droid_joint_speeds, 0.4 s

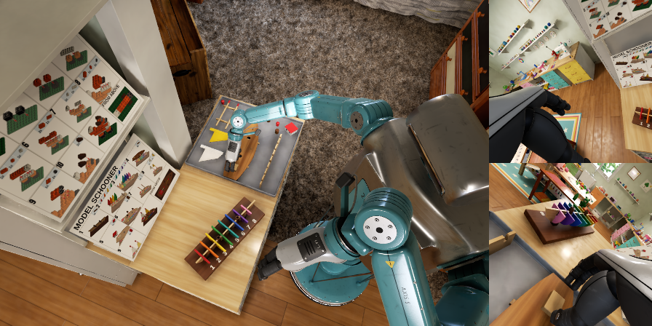R joints 12 51 -11 64 92 -62 -78, 406 -470 66, 0 0 -100, 65 76 0, 45, tips 15 17 125, 21 77 125, 4 77 125. L joints 121 16 -61 84 77 -115 63, 448 71 670, 0 0 -100, -100 0 0, 96, tips 15 12 123, 21 -106 124, 4 -106 125. Torso joints 401. Base. Camera 568 146 1273, -15 -44 -88, -95 33 0

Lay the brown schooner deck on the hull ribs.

[0.09, -0.13, -0.04, -0.26, -0.02, 0.02, -0.19, 0.53, 0.000, 0.000, 0.000, 0.000, 0.000, 0.000, 0.000, 0.000, 0.000, 0.00, 0.00, 0.00, 0.00, 0.00, 0.00, 0.00, 0.00, 0.000, 0.000, 0.000, 0.000, 0.000, 0.000, 0.000, 0.000, 0.000, 0.000, 0.000, 0.000, 0.000]
